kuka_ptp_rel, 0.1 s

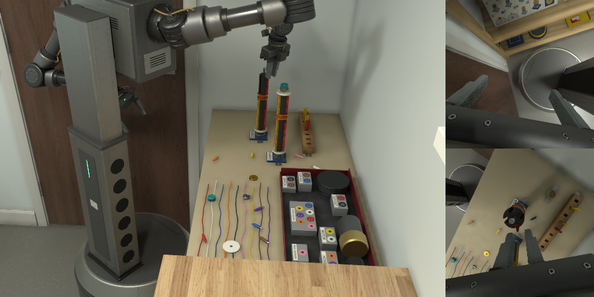R joints 119 57 -124 119 -67 12 -113, 446 -362 1063, 2 14 -99, 99 -12 0, 20. L joints -29 28 -68 136 56 -60 106, 134 105 808, 30 -34 -89, -95 -18 -25, 110. Torso joints 819. Base. Camera -969 -1387 1814, 63 57 -53, 67 -74 1

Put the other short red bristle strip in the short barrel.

R: PTP_REL {A1 -0.29, A2 -0.23, A3 0.37, A4 -2.11, A5 -0.71, A6 -0.07, A7 5.17}
L: PTP_REL {A1 0.08, A2 -0.04, A3 0.03, A4 -0.02, A5 -0.01, A6 -0.13, A7 0.01}
